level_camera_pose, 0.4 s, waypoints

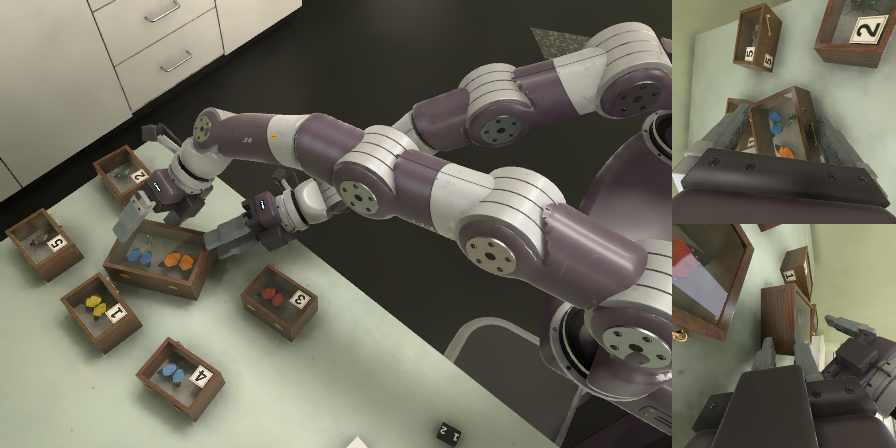R -182 794 484, -90 36 -25, -35 -93 -9, 29. L -295 771 504, -62 74 -24, 51 62 59, 94. Camera 839, 1 83 55, 100 -2 0
R455698371410536475465407491029 L426693376438574476551562559094

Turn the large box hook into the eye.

R455701371411538476463408490026 L426689376438575476552562559094
